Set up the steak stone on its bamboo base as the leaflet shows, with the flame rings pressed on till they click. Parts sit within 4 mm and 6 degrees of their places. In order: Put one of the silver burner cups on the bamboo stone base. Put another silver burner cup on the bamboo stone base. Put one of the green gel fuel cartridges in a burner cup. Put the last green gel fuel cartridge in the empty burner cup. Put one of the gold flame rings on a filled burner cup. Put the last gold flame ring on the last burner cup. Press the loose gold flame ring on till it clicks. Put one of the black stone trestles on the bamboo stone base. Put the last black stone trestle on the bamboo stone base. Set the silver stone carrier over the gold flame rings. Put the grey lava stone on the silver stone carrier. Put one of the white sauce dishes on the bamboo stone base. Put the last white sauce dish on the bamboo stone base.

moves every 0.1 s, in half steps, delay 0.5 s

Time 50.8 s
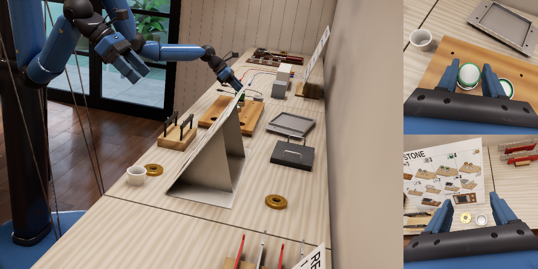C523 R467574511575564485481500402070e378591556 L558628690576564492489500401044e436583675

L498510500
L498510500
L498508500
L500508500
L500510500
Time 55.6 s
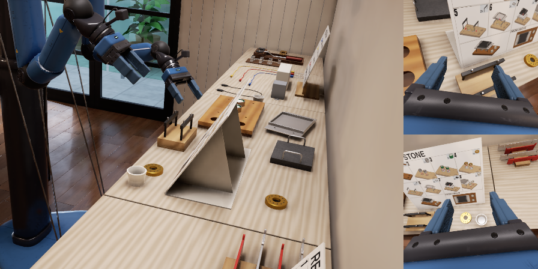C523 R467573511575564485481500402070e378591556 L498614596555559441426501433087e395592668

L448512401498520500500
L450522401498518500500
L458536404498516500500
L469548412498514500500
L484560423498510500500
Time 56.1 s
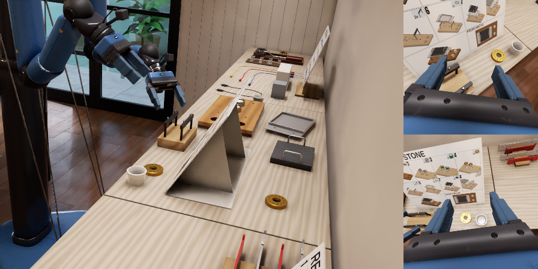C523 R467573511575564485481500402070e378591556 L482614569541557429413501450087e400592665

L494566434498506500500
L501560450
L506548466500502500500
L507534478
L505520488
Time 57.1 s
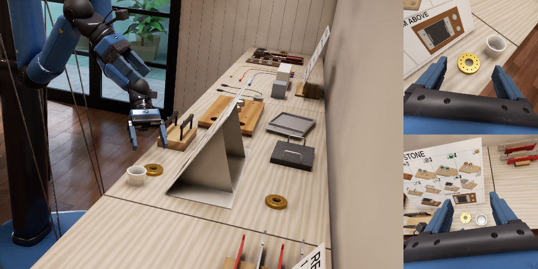C523 R467574511575564485481500402070e378591556 L473637535530556423407500464087e412589646

L502502496
L504508492
L505516486500502500500
L507522480
L509526475
L511526473
L511524475
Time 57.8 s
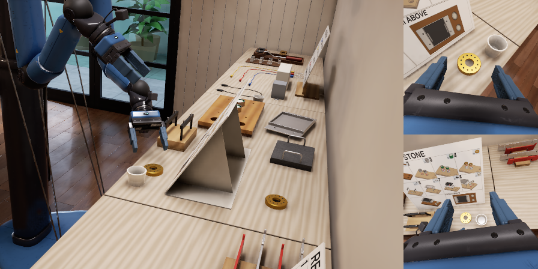C523 R467573511575564485481500402070e378591556 L473638535530556423407500464087e413588645

L507522480
L505518486
L505512490
L504508492
L502506494
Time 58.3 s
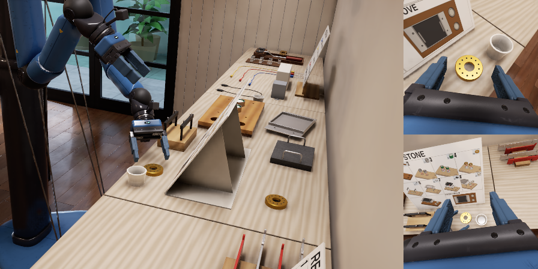C523 R467574511575564485481500402070e378591556 L476645528529556422406500465087e418585636

hold
hold
L498500500500500500460
L498500502500500500460
L500500502500500500460
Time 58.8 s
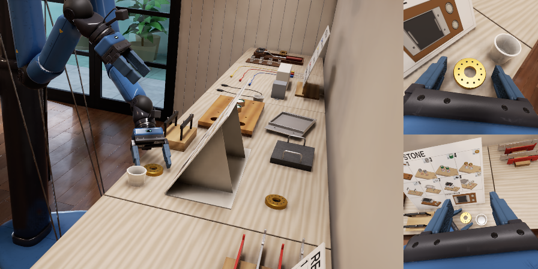C523 R467573511575564485481500402070e378591556 L477648525529556423406500465087e421582631

hold
L500498498500500500460
L500498500500500500460
L500498500500500500490
L500500500500500500490
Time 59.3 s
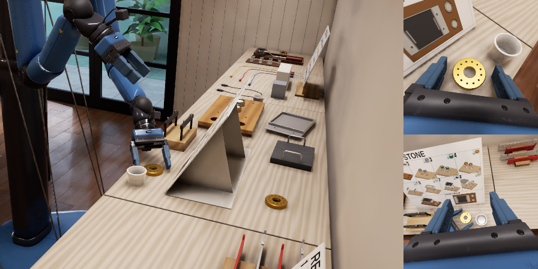C523 R467573511575564485481500402070e378591556 L477649525529556423406500465083e421582631

L500498500498500500490
hold
hold
hold
hold
hold
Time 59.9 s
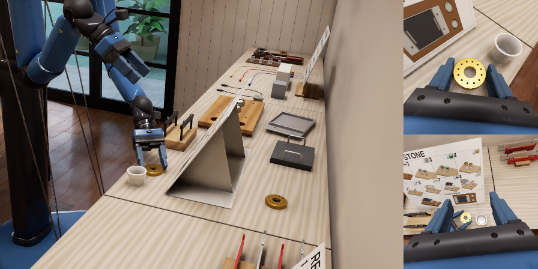C523 R467574511575564485481500402070e378591556 L477648525529556422406500465061e421582631

L500492500
L500482500
L502468504
L505454512500498500500
L516444529500494500500
L529438546500492500500
L538440562500490498500
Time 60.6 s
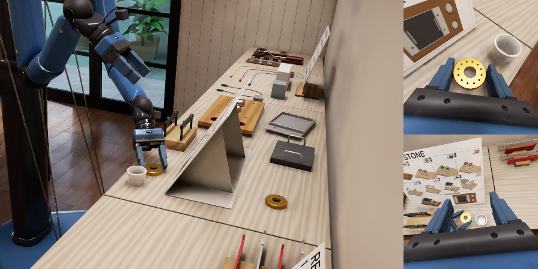C523 R467574511575564486481500402070e378591556 L477647525529556422406500465061e420582632

L544444574500486498500
L549450581500484500500
L551454583500484500500
L551460585500482500500
L551466587500480500500
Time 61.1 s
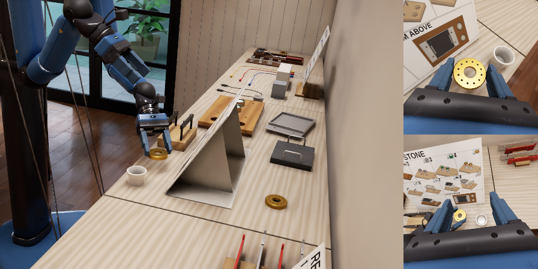C523 R467574511575564486481500402070e378591556 L482633532533556424408500460061e416587642

L553470591500480500500
L553474593500480498500
L553478593500480498500
L553482593500478500500
L553486595500478500500
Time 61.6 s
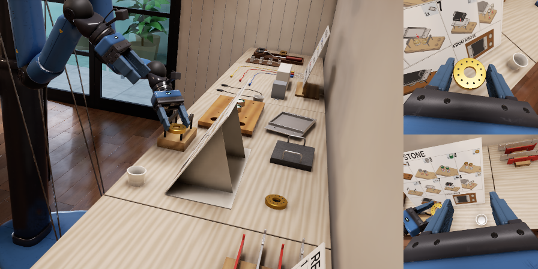C523 R467574511575564486481500402070e378591556 L496620558545556431416500445061e412590654

L553490595500478500500
L554494597500478500500
L552496597500476500500
L552498597502476500500
L552502597502476500500
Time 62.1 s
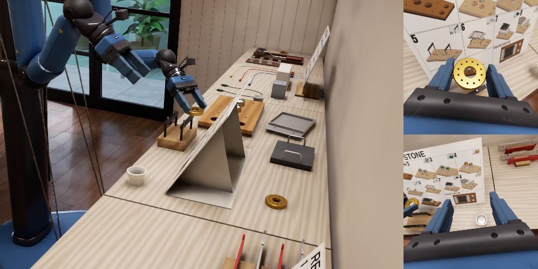C523 R467573511575564486481500402070e378591556 L509614581557556439427500431061e409591660

L550508597500476498500
L550512597500478498500
L548514599500478500500
L548516599500478500500
L546522598502478500500
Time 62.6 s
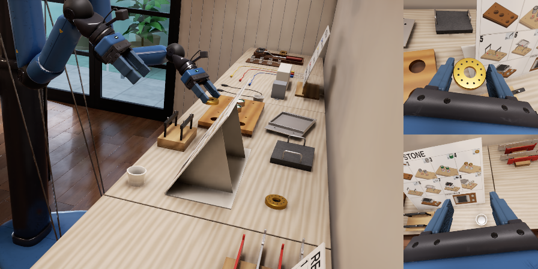C523 R467573511575564486481500402070e378591556 L523613608568556453443500418061e409591663

L546524596502478500500
L546528596500478500500
L543532594500480500500
L541534586502482500500
L534534576502484500500
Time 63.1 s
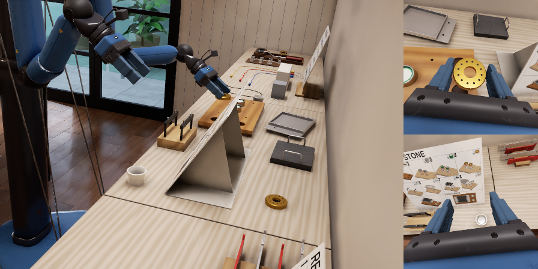C523 R467573511575564486481500402070e378591556 L538618638577556470463500407061e413591664

L527534559500486500500
L520530541500490500500
L509524524
L503518510
L500510502
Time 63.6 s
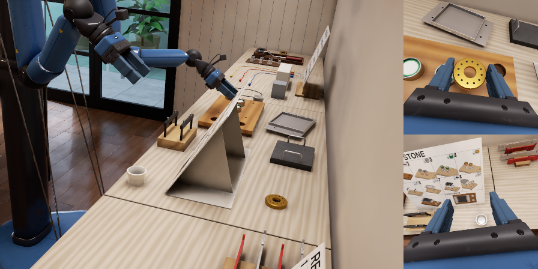C523 R467573511575564486481500402070e378591556 L549627662581556484480500402061e421589667

hold
hold
hold
L500502500
L500506500
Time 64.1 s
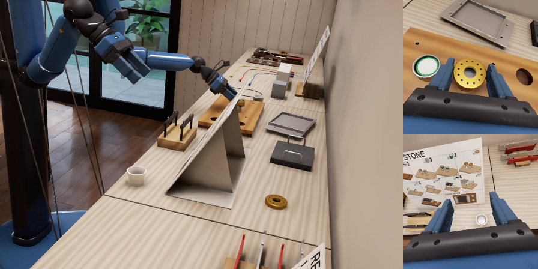C523 R467574511575564485481500402070e378591556 L552633668582556487485500401061e425588668

L500508500
L500508500
L500508500
L498508500
L498508500
L500508500
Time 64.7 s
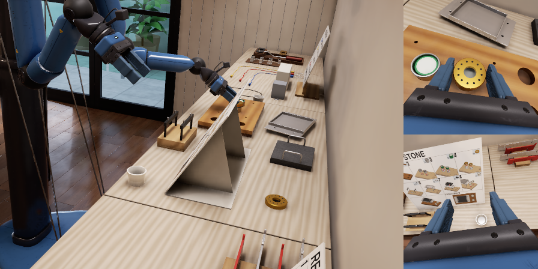C523 R467574511575564485481500402070e378591556 L552634668582556487485500401061e425588669

hold
hold
hold
L500504500500500500511
hold
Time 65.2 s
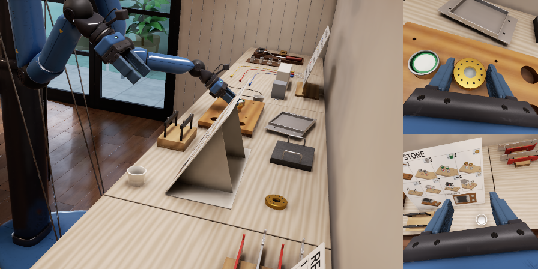C523 R467573511575564485481500402070e378591556 L552636668582556487485500401061e426588669

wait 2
L500498500
L500494500
L498490500
L498488500
L500488500
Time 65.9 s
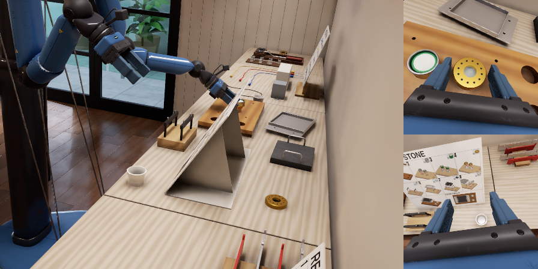C523 R467574511575564485481500402070e378591556 L552637668582556487485500401072e426588669

L500486500
L500488500
L500490500
hold
hold
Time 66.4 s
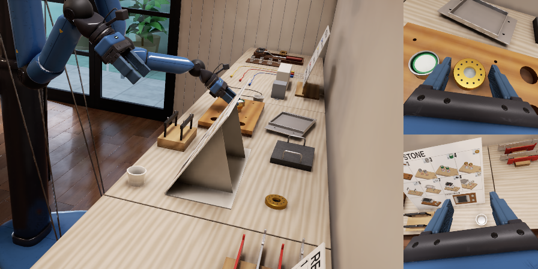C523 R467573511575564485481500402070e378591556 L552635668582556487485500401072e425588669

L498500500500500500470
hold
L500500500
hold
hold
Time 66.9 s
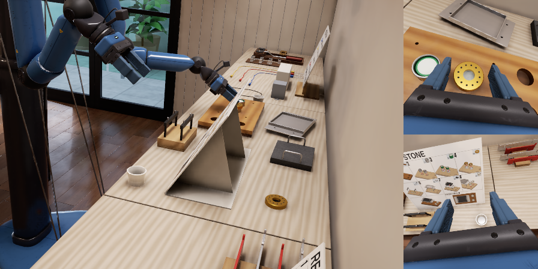C523 R467573511575564485481500402070e378591556 L552632668582556487485500401072e425588668

hold
hold
L500504500
L500508500
L500510500
L500510500
